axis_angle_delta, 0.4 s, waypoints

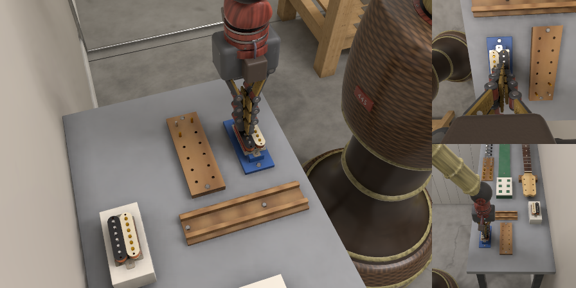R 515 37 62, 0 7 -100, 100 -9 -1, 0. Camera 751 464 644, -24 -55 -80, -92 40 0

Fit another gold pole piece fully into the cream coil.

position: 4.6 -2.0 3.0; rotation: -0.26 0.00 -0.97 6.4; gripper: 1.3
